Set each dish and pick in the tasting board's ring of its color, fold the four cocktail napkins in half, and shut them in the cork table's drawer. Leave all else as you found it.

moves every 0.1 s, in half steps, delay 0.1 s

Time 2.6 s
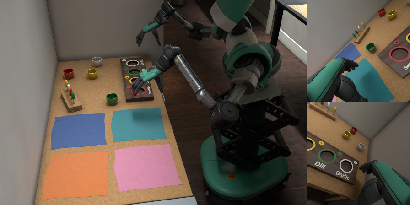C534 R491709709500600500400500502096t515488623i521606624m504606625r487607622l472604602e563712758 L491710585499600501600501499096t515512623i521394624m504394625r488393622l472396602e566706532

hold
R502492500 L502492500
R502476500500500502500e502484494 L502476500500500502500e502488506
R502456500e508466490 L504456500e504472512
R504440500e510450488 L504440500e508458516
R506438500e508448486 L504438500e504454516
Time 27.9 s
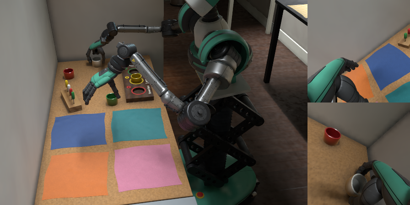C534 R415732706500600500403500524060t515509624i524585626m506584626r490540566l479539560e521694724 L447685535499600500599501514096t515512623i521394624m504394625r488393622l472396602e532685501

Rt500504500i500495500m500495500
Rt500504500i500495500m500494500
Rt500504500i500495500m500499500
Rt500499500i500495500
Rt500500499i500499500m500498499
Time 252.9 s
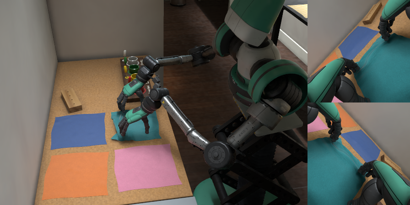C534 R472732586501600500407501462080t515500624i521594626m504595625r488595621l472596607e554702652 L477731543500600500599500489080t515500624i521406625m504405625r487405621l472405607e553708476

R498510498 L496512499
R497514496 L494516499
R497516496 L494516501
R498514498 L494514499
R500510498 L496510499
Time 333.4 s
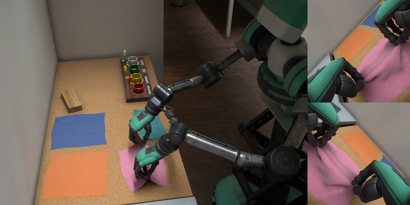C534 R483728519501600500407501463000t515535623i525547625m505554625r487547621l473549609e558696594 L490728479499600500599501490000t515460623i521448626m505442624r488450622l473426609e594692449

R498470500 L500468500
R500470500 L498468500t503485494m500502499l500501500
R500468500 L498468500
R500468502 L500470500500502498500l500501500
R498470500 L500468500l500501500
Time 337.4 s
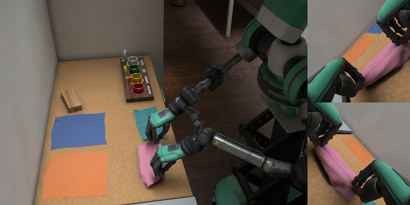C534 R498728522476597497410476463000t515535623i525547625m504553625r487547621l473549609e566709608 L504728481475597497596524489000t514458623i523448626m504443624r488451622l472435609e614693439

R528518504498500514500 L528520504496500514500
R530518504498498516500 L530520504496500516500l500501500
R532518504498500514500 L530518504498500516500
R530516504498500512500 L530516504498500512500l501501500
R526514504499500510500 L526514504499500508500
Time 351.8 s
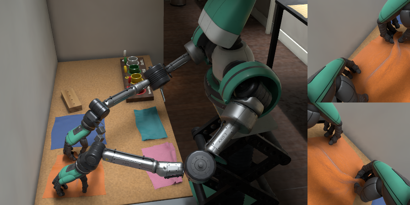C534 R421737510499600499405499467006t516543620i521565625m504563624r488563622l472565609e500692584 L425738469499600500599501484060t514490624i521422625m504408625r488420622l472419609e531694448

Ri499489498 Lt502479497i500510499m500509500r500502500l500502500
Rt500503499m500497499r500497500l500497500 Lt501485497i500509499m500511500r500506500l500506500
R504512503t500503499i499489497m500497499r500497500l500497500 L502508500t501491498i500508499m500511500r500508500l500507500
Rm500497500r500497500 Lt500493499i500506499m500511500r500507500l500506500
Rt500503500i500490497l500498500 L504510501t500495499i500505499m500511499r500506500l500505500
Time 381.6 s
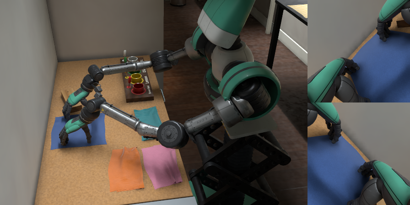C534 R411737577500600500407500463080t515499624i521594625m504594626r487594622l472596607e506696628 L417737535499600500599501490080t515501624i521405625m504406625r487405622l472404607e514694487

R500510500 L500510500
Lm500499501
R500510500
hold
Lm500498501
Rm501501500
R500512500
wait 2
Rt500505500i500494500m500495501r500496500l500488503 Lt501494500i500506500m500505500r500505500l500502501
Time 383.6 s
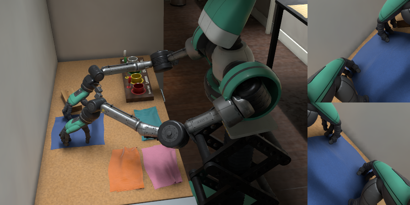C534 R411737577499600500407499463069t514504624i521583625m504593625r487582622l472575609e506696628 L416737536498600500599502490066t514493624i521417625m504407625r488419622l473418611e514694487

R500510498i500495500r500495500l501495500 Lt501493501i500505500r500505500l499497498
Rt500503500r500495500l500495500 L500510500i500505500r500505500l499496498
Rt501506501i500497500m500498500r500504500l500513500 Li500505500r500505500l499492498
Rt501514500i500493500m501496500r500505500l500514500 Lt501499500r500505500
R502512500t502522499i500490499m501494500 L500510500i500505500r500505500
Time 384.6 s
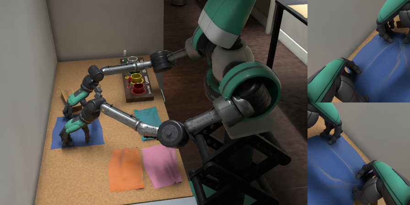C534 R410737577499600500407499463029t516532622i520568624m504586625r487578622l472580609e506696628 L416737536498600500599502489063t514493624i521421625m504408625r488435622l472410609e514694487

Rt500506499i500492499m500489500r500493500l500494500 Lt502482499i500507499m500505500
R502510500t500505499i500494499m500490499r500495500l500495500 L500510500t502476498i500510499m500506500l500501500
R502512500t500505499i500494499m500491499r500495500l500495500 Lt503476497i500509499m500507500r500498500
Rt500505499i500495499m500492499r500495500l500495500 Lt502479497i500509499m500508500r500504500
Ri500495499m500492500l500496500 L500508500t501487498i500509499m500510500r500507500l500501500
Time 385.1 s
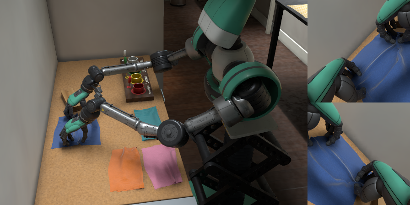C534 R410737576499600500407499463012t516541620i521559623m504577624r487568622l472571609e506696628 L416738536498600500599502489036t516472622i521431624m504412624r488421622l472411609e513693488

R504512503t500504499r500497500l500497500 Lt500492499i500508499m500510500r500507500l500502501
Rt500504499i500495499m501493500r500497500l500497500 L504510501t501494499i500506499m500511500r500506500
Rt500505498m501493499l500497500 Lt501495498i500506499m500511499r500506500
Ri500495499m501493499 Lt500495498i500505499m500511499r500505500l500499500
R504512503m500493499r500498500l500498500 Lr500504500l500498499
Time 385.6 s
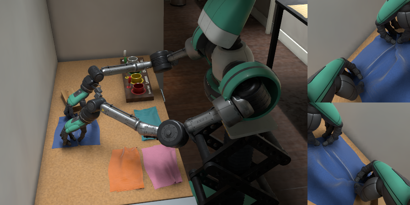C534 R410737576499600500407499463008t516542620i521557623m504574624r487563622l472565609e506696628 L416738536497600500599503489015t517460620i521442623m504419625r488431622l472413610e514694488

Rt500505498i500494498 Li500503500m500509500r500503500
L502510498t500498500
Rt501506498m500497500r500499500l500499500 Lt500497500i500503500m500508500r500502500
Ri499493498m500498500 Li500503499m500508499r500502500
Rt500507498r500499500l500499500 L504512499t500496499i500504499m500508499r500503500
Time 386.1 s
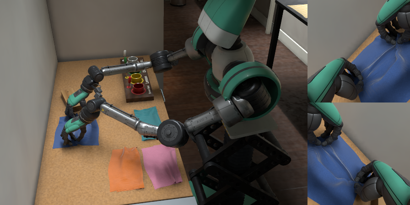C534 R410737576499600500407499463005t517543620i521558624m504567624r487562622l472564609e506696628 L416737536497600500599503489010t516458620i521444623m504424625r488435622l473414610e513694488

Rm500498500r500499500l500499500 Lt500496499i500505499m500508499
Ri500492498r500498500l500499500 Lt500496499r500502500
Rt501507497l500498500 Lt500495498m500506499r500502500
Rt501508497i500491498m500499500 Li499506498m500506499
Rm500499500 Lt500494498r500502500
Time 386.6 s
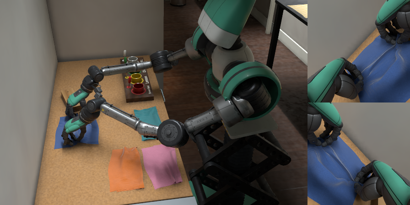C534 R410737576499600500407499463003t516543621i521557624m504565624r487560622l472562609e506696628 L416738537498600500599502489006t516458620i521444624m504429624r488438622l473414610e514694488

Rr500499500 Li499507498
Rt501509497i499491497m500498500r500498500l501499500 Lm500503500
Rt501510497i499490497 Lt501494498m500503500
Lt501493498i500508498m500503500r500501500
Rt501510496m500499500l500499500 Li500508497
Rt501511496i499489497m500499500r500499500l500498500 L503512496m500504499r500502500
R502512502 L503510496t501492497i499509497m500504499
Rm500499500r500498500
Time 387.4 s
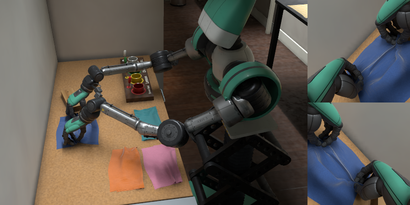C534 R410737576499600500407499463002t516543622i521557625m504562624r487558622l473559609e506696628 L416737537498600500599502489004t516457621i521444625m504432624r488441622l473414610e513693488

R502512502t501512495i499488496m500499500l500499500
Rm500498500l500499500 Lr500501500
R502510502t501513495r500499499 L501508496i500510497
hold
R501508504r500499500l500499500 L503506496t501491497m500503500
Ri500487496r500499500 L502506498i499510496r500501500
hold
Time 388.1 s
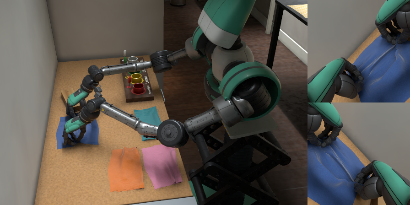C534 R410737576500600500407500463001t516543622i520557626m504561624r487556621l473557609e506696628 L416737536498600500599502489003t516457621i521444625m504435624r488442622l473414610e513693488

R502506502m500498499 L500504498t501490496i499511496m500503499r500502500
R502506502t501514494i499487495r500499500l500499500
R502504502 L500502498
Rr500499500 L502500498
R502502502 L502498498
R502498502 L500498498
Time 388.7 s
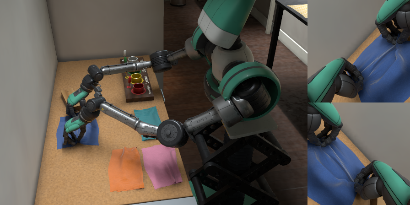C534 R410736576500600500407500463001t515542622i520556626m504560624r487554622l472556609e506696628 L416737536499600500599501489001t516457621i521444625m504437624r488444622l473414610e513693488

R502496502 L500496498i499512496
R502494502 L500494500
R500492500 L500492500
R500492500 L500490500t502489496m500501500r499501500
R500492500 L502492500
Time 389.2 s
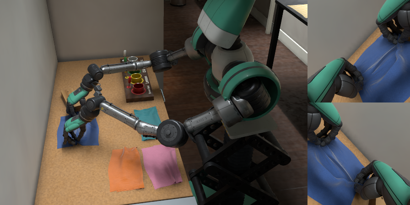C534 R411735576500600500407500463001t515542622i520556626m504560624r487554622l472556609e506696628 L416736536499600500599501490001t515457621i521445626m504438623r488444622l473413610e513693488

R500494500 L500494500
R500494500 L500494500i499513495m500501500
Lr500501500
Lt502489496
hold
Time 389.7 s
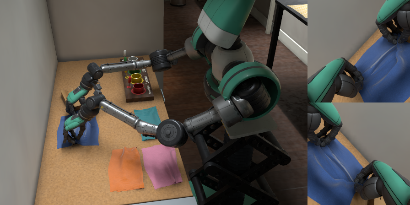C534 R411734576500600500407500463001t515542622i520556626m504560624r487554622l472556609e505695628 L416734536499600500599501490000t515457622i521444626m504440623r487445622l472413610e513693487

hold
Lt502488495m500501500r500501499
Li499514495
hold
R502496500 L502496500
R502492500 L502492500r500501500
R500488500 L500486498
R500486500 L500484498
R500484500 L500482500
R502482500 L502482500
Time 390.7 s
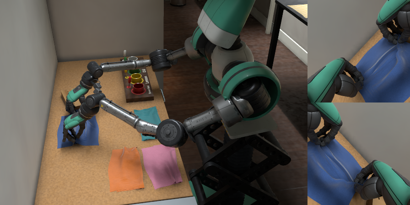C534 R411732577500600500407500463001t515542622i520556626m504560624r487554622l472556609e505695628 L416732536499600500599501490000t515456622i521445626m504441623r487447621l472413610e513692487

R502482500 L502482500
R500482500 L502482500
R500484500 L500484500
R500486498 L500488500
L500492500
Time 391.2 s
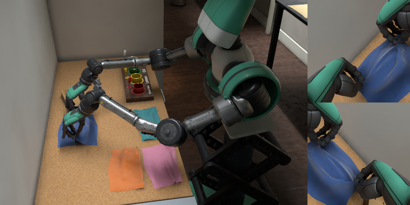C534 R411728577500600500407500463001t515542622i520556626m504560624r487554622l472556609e505693629 L417728536499600500599501490000t515456622i521445626m504441623r487447621l472412610e512691487

R500496500
hold
hold
hold
R502496500 L502496500
R502490500 L502490500
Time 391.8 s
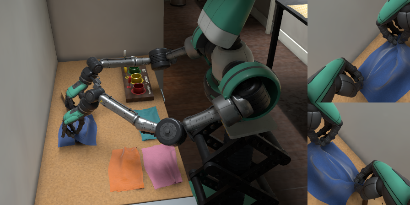C534 R411727576500600500407500463001t515542622i520556626m504560624r487554622l472556609e504693629 L416727536499600500599501490000t515456622i521445626m504441623r487447621l472412610e512691487

R502482500 L502482500
R500476500 L500476500
R500472500 L502472500
R500470500 L502470500
R502470500 L502470500
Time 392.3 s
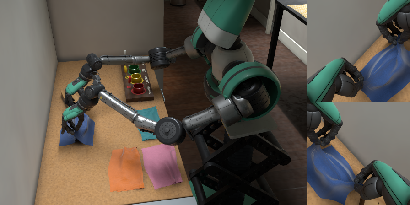C534 R411722576500600500407500463001t515542622i520556626m504560624r487554622l472556609e504692629 L417722536499600500599501490000t515456622i521445626m504441623r487447621l472412610e511689486

R502470500 L500470500500500498500
R502470500 L500470500
R502470502 L502470500
R504472503 L506472501
R508472501 L508472501
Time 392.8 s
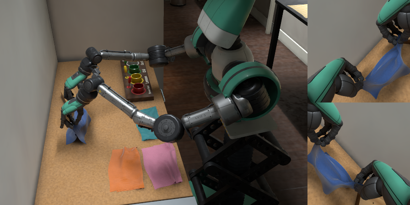C534 R411715577500600500407500463001t515542622i520556626m504560624r487554622l472556609e502690629 L417715536500600500599500490000t515456622i521445626m504441623r487447621l472412610e510687486

R514474502 L512474500
R518478502 L518478500
R524486503 L524484503
R526490503 L527490506
R530494504 L528496504498500498500
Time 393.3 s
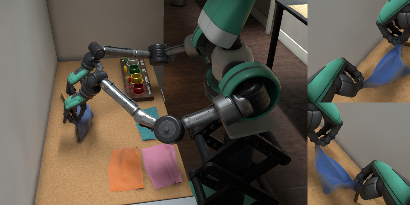C534 R415710577500600500407500463001t515542622i520556626m504560624r487554622l472556609e503689631 L421709537499600500599501490000t515456622i521445626m504441623r487447621l472412610e510687485

R530498504 L530498504e506508485
R530500504 L530498504
R528500504 L530500504
R528498504 L528500502
R530500504 L530500504
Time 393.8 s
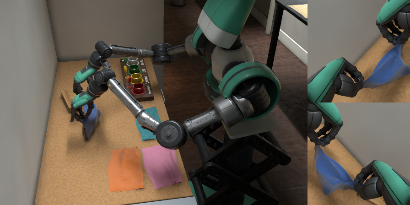C534 R423709578500600500407500463001t515542622i520556626m504560624r487554622l472556609e507690636 L428709538500600500599500490000t515456622i521445626m504441623r487447621l472412610e512689481

R530498504e515498522 L530498504
R530498504 L530500504
R528498504 L528500502
R528500504 L526500503
R524500503 L522498503
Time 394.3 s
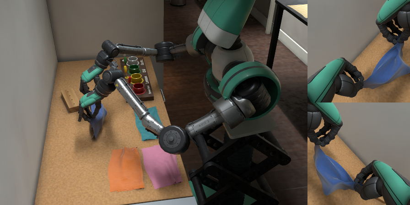C534 R430709579500600500407500463001t515542622i520556626m504560624r487554622l472556609e511691641 L435709539500600500599500490000t515456622i521445626m504441623r487447621l472412610e514693479

R520500503 L520500503
R514498502 L514500502
L508498501
R504500501 L504498501
hold
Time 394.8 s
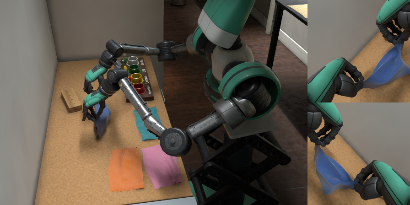C534 R433709580500600500407500463001t515542622i520556626m504560624r487554622l472556609e513691644 L439709539500600500599500490000t515456622i521445626m504441623r487447621l472412610e516694478

hold
hold
hold
hold
hold
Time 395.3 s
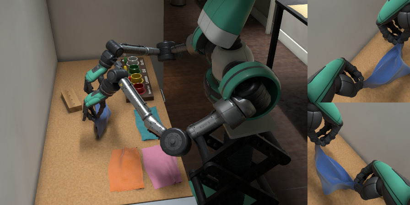C534 R434709580500600500407500463001t515542622i520556626m504560624r487554622l472556609e513691644 L439709539500600500599500490000t515456622i521445626m504441623r487447621l472412610e516694478

hold
R496498499 L496500499
R490498499 L490500497
R480500495 L481498493
R473500492 L473498492
R467500492 L467500492
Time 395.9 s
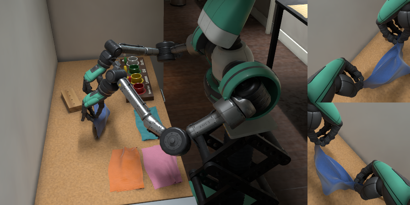C534 R432709579500600500407500463001t515542622i520556626m504560624r487554622l472556609e512691643 L437709539501600500599499490000t515456622i521445626m504441623r487447621l472412610e515694478

R465500491 L467502492
R465500491 L467500492
R465498491 L467498492
R465498493 L467500490
R467500492 L467500490
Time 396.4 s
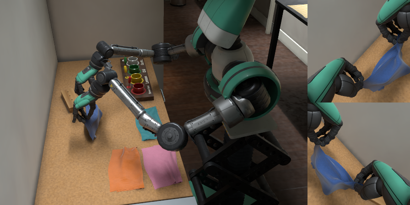C534 R423709577501600500407501463001t515542622i520556626m504560624r487554622l472556609e507690636 L429709537501600500599499490000t515456622i521445626m504441623r487447621l472412610e513690481

R467500492 L465500491
R467502492 L467500492
R469508494 L469506492
R476518495 L475514493
R488528496 L488524496
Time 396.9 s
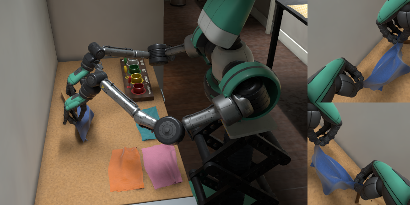C534 R414710575501600500407501463001t515542622i520556626m504560624r487554622l472556609e502688630 L420710534501600500599499490000t515456622i521445626m504441623r487447621l472412610e510686484

R502530500500500502500 L502528498
R518528502499500504500 L518526500499500504500
R528522504499500506500 L528520502499500508500
R533516506499500508500 L534514504499500508500
R535512507499500508500 L536514505499500506500e520526472
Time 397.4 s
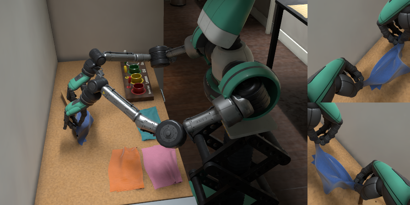C534 R415717575498600500407499463001t515542622i520556626m504560624r487554622l472556609e505692632 L421716534498600499599502490000t515456622i521445626m504441623r487447621l472412610e513691482

R533512506499500506500 L536512505499500506500
R534514504499500506500 L534514502499500506500
R534514504499500506500 L534514502499500506500
R536514505499500506500 L534514502499500506500
R535512507499500506500 L536512505499500506500
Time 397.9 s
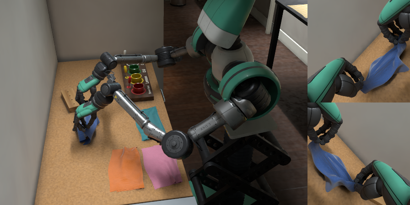C534 R424720576492600499407492463001t515542622i520556626m504560624r487554622l472556609e512696639 L430719535492600499599508490000t515456622i521445626m504441623r487447621l472412610e517697476

R536512505499500506500e530500532 L534512504499500506500
R536512505499500506500 L534512504499500506500
R535512507499500506500 L534510502499502506500
R535512507499498506500 L536512505499500506500
R535510507499498506500 L536512503497500506500
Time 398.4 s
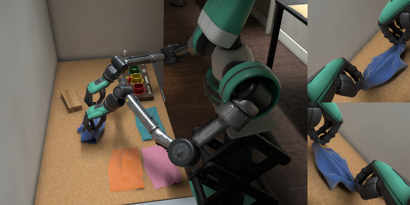C534 R432723578486599499408487463001t515543622i520556626m504560624r487554622l472556609e520696647 L438722536486599498599513489000t515456622i521445626m504441623r487447621l472412610e523702472

R536510505499500506500 L536510505497500506500
R533510506499500506500 L532510502499500506500
R528510504499500506500 L528508504499500506500
R524508503 L524508503499500504500
R516504502500500502500 L516504502
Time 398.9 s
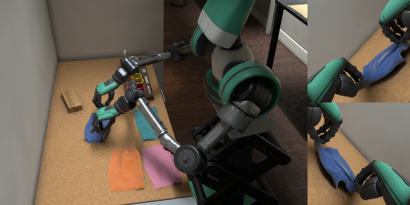C534 R440726579481598498409481463001t515543622i520556626m504560623r487554622l472556609e528696653 L446725537481598498598519489000t515456622i521445626m504441623r487447621l472412610e528707469

R510502503 L510504499
hold
hold
hold
hold
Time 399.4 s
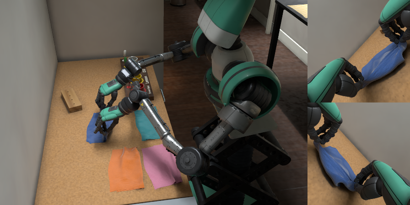C534 R442727579480598497409480463001t515543622i520556626m504560623r487554622l472556609e529696654 L449726537480598497598519489000t515456622i521445626m504441623r487447621l472412610e529708468

L500498500500500502500
R502500500
R504502501500500502500 L504502501
R508504501 L508504501500500502500
R516506504499500506500 L516508502499500504500
R522508505499500508500 L522510503499500508500
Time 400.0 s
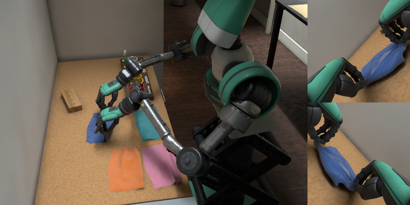C534 R443727579479598497410480463001t515543622i520556626m504560623r487554622l472556609e530696655 L449726538479598497597521489000t515456622i521445626m504441623r487447621l472412610e530708468

R527512506499500508500 L528512502499500508500e516508484
R528512504499500508500 L530512502497500508500
R527514506499500508500 L528512502497500508500
R527512506499500508500 L528514504499500508500
R529512506499500508500 L528514502499500510500
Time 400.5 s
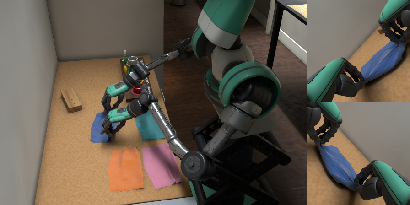C534 R449730580472596496411473463001t515543622i520556626m504560623r487554622l472556609e537695659 L455729538473596496596527489000t515456622i521444626m504441623r487447621l472412610e534710465

R530512504499500508500 L530514502499500510500
R527512506499500508500 L530512502499500508500
R527510506499500508500 L528512502499500506500
R527510506499500508500 L528512502499500506500
R529510506499500508500 L528512504499500508500
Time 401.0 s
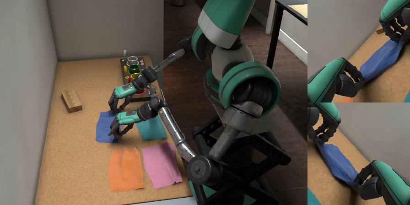C534 R456733582465594495413466463001t515543622i520556626m504560623r487554622l472556609e544693662 L462732539466594495593534489000t515456622i522444626m504441623r487447621l472412610e540713463

R527508506499500508500 L530512504497500508500
R527508506499500506500 L528510502497500508500
R524508503499500504500 L524508501499500506500
R520506503499500504500 L518506500499500504500
R512504504 L512506502500500502500
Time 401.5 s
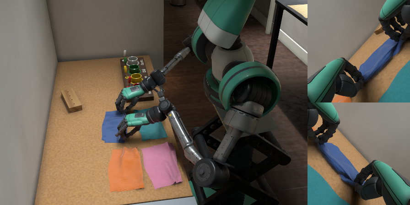C534 R462735583460591494416461464001t515543622i520556626m504560623r487554622l472556609e550691665 L469734540460591494591540488000t516456622i522444626m504441623r487447621l472412610e545716462

R508502503500500502500 L508504501
L504500501500500502500
hold
hold
L498500498
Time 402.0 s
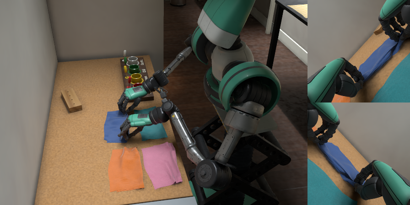C534 R464735583458591494416459464001t515543622i520556626m504560623r487554622l472556609e552690666 L471735540458591494590541488000t515456622i522444626m504441623r487447621l472412610e546716461

hold
Rt502511496i500489496r500501500l500501500 Lt501491496i499512495r500499501l501500500
R500498500t501500499i500498498m500503501r500507500l499507500 L500496498t500502500i499502498m500496501r500492501l500504501
R500496502t500487502i500509500m500508502r500511500l500512500 Lt500514502i499491499m500492502r500486501l502515500
R500494500t499482502i500512500m500509502r501508499l500510500 L500494500t499519503i499487499m500491502r500489500l502516499
R500494500t499483502i500513500m500506501r500509500l500508500 L500494500t499517502i500486500r500492499l500510499
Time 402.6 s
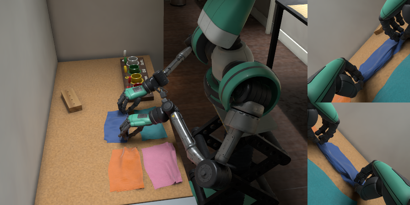C534 R464735583458591494416459464004t516541622i521557625m504563624r487560622l472562609e551690666 L470735540458591494590541488003t516459622i521444625m504437624r487440622l472418611e546716461

Rt500491501i500507500r500506500l500506500 L500494502t500509501i500493500r500496499l499502499
Ri500502500 L500496500t500503500r500496500l499500500
Rr500502500
hold
hold
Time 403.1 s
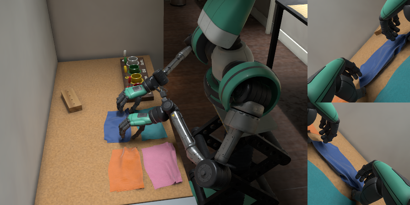C534 R464734583458591494416459464029t515524625i521569626m504569625r488569621l472571609e551689666 L470734540458591494590541488029t515475624i521431625m504431625r487431622l472428609e546716461

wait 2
R502498500 L502500500500500498500
R504498501500500498500 L504500501501500496500e494494497
R508498501501500492500 L508498501501500494500
R514498502502500488500 L514498502501500490500
R518498502502500486500 L518498502502500486500
R518496502502500484500 L520496503502500482500
